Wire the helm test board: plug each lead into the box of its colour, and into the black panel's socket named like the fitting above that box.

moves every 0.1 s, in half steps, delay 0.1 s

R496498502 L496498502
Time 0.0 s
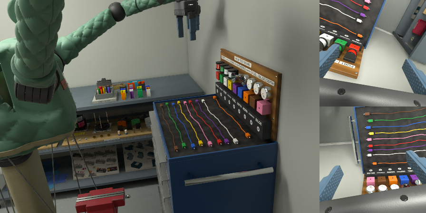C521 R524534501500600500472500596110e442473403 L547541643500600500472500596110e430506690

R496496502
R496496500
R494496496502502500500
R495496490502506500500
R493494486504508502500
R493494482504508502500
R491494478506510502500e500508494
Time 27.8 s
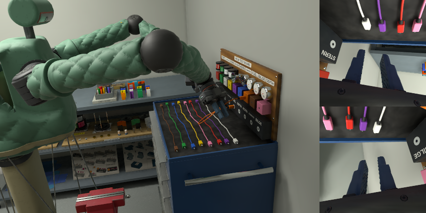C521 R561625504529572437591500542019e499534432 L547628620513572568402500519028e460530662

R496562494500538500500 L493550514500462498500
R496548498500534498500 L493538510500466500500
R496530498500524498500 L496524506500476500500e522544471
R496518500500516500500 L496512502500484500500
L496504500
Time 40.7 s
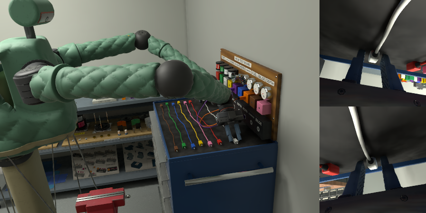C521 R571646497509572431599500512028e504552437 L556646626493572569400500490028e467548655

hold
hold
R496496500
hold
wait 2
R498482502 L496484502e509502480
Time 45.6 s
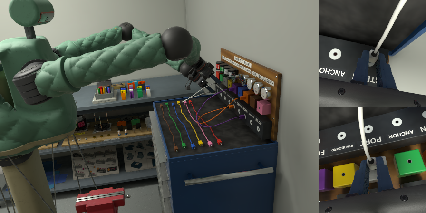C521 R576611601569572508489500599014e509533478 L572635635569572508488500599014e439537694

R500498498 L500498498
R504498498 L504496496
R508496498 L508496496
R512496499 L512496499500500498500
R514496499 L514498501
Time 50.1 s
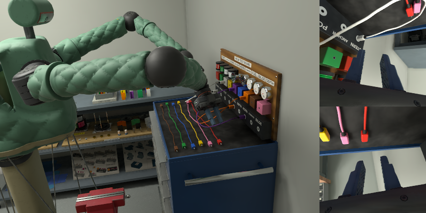C521 R553633503521572434595500530028e499543429 L549609611534572560413500550028e453521669

R495548488500534500500 L495496514500478498500
R496530496500524498500e515530527 L493496514500484498500
R496518500500516498500e513516527 L493496510500488500500
Re509514518 L496496506
hold
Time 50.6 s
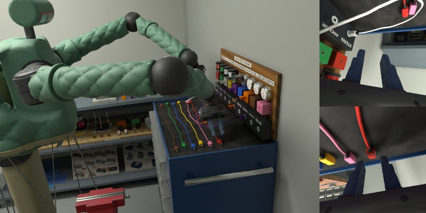C521 R553640501510572431599500514028e501549432 L548609613528572564408500540028e455522667

hold
R498496502500500500500
hold
hold
R498496504 L498498504
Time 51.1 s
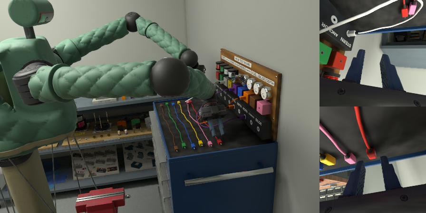C521 R553640502510572431599500514028e501549432 L548609613528572564408500540028e455522667

R498496506 L496498506
hold
L496496504
hold
hold
R496500500
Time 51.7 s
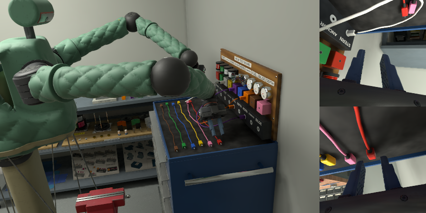C521 R553640502510572431599500514028e501549433 L548609614528572564408500540028e455522668

R496506496500498500500
R499514490
R499520486
R499520486
R499516490
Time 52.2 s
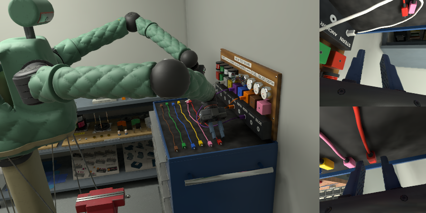C521 R554644499510572431599500515028e501551431 L548609614528572564408500540028e455522668

R498508496
hold
hold
R498496500500500500472
R498496500
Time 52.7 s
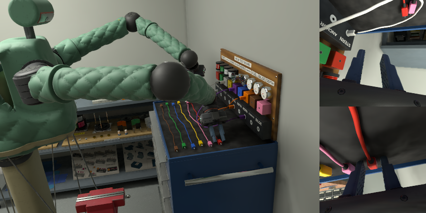C521 R554646499510572431599500515028e501552431 L548609614528572564408500540028e455522668

hold
hold
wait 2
R496480502 L494498496500496500500
R496464500 L491498489500490500500
R498452492 L485496477500486500500
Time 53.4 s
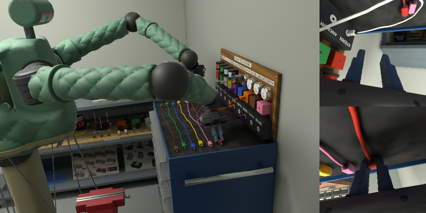C521 R554643498511572431599500515014e500551430 L548609613526572565407500537028e455522667

R499452482 L482496467500480500500
R500464470e493486488 L478496457500478500500e531516452
R502482458e491494483 L477498449500478500500e533516446
R505494446e489504477 L477496445500480500500
R505496436e484506467 L477498445500478500500
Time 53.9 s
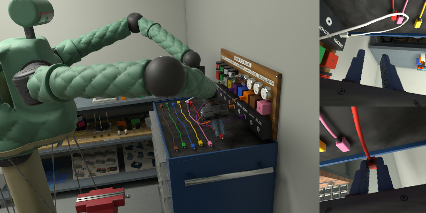C521 R555636489510572431599500515014e496547422 L543609601513572568402500520028e461523657

R506498430e480502463 L483498449500478500500
R506496428 L486504455500478500500e529510435
R504496432 L492524466500478500500e528506431
R503494436 L495548474500478498500e529530441
R503496448 L499572486498480500500e530562458
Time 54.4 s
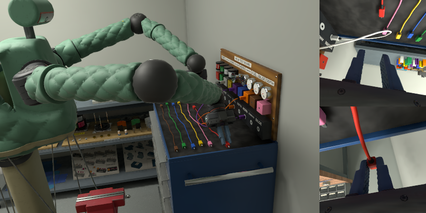C521 R557636471510572431599500515014e489546410 L541614590500572570400500500028e467525644

R504496460 L498586496498480500500
R501496474 L498590502500484500500
R499496486 L496588502500488500500
R496496494 L496570502e520562471
R496496498 L496548502
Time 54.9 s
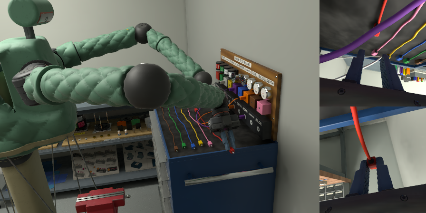C521 R558636464510572431599500515014e486546405 L541637590490572569401499487028e472541640

L496520500500500498500
L496504500
hold
L498498502
L498500502
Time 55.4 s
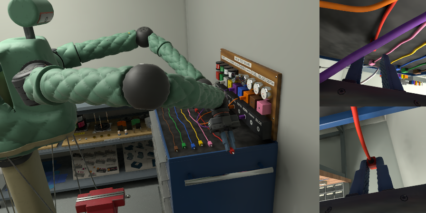C521 R558636464510572431599500515014e486546405 L541639589491572569401500487028e472542639

L498502502500498500500
L498506504500496500500
L498514506500494500500
L498520508
L497520510500498500500
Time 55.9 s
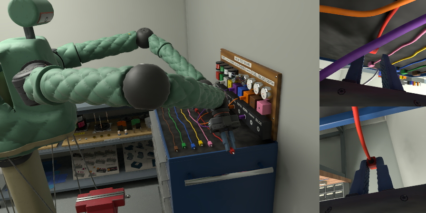C521 R558636464510572431599500515014e486546405 L541643590489572569401500484028e472545639

L498516508
L496510506
hold
hold
L498498502500500500472
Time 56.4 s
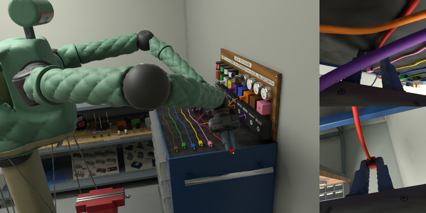C521 R558636464510572431599500515014e486546405 L541646591488572569401500483028e473547639

hold
hold
hold
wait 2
R498494502 L496484500
R496488504500498500500 L496468498
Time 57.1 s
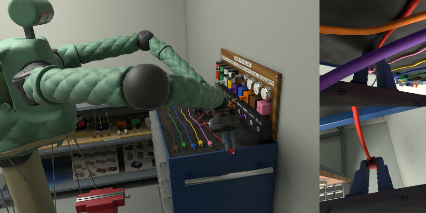C521 R558636464510572431599500515014e486546405 L541646591488572569401500483014e472547639

R494478508500494500500 L496450496500506500500e501478488
R491468512500488500500 L496438494500514500500e499466490
R487452519500478500500 L494424494500522500500e494456498
R482442529500470500500 L488420499500530500500e487450511
R476434541500466500500 L485416513500536500500e479440525
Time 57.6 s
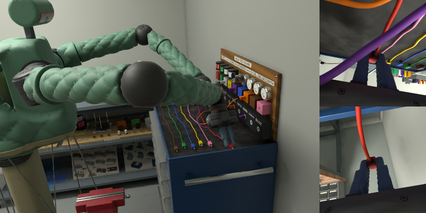C521 R556629467518572433596500527014e483542403 L540632590497572570400500495014e470534642

R473432553500466500500 L483414527498536500500e472438539
R475432565500466500500 L482412541498536500500e463438552
R476434577498464500500 L483414555500536500500e457442560
R479438591500464500500 L484422569500538500500e448448571
R481448601500466500500 L486434575500536500500e444458577
